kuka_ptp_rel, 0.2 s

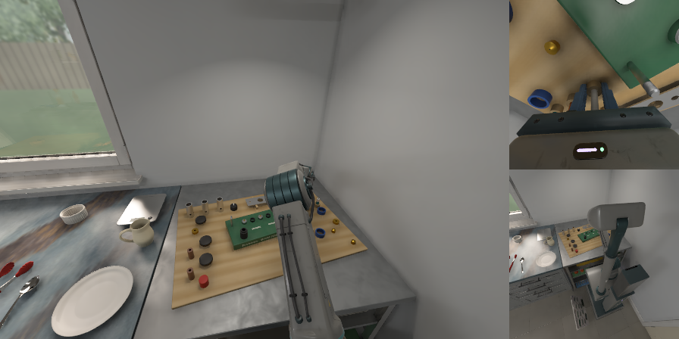R joints -5 50 -34 75 31 52 -10, 700 -173 928, 18 -8 -98, 40 92 0, 27. Torso joints 500. Base. Camera 16 137 1539, 87 -13 -48, -14 -99 0

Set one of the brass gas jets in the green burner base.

PTP_REL {A1 -2.53, A2 -3.18, A3 -2.36, A4 7.53, A5 1.00, A6 -3.34, A7 -0.79}
GRIP(0.0)
